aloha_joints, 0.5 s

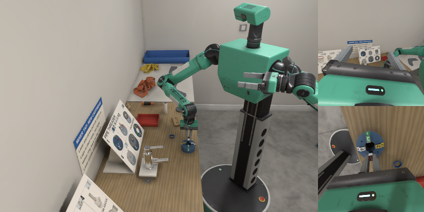R joints 43 41 -79 121 50 -89 29, 396 -144 929, 0 0 -100, 73 -68 0, 11. L joints 37 71 -5 126 -54 44 -27, 482 242 1491, 42 -91 -7, -91 -41 -7, 110. Torso joints 822. Base. Camera 1274 736 1899, -51 -69 -51, -79 61 -4
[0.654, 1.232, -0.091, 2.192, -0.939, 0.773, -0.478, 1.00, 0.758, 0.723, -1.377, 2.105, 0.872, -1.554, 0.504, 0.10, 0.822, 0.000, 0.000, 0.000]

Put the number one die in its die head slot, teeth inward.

[0.654, 1.233, -0.092, 2.192, -0.939, 0.773, -0.478, 1.00, 0.757, 0.727, -1.376, 2.105, 0.872, -1.551, 0.501, 0.00, 0.822, 0.000, 0.000, 0.000]
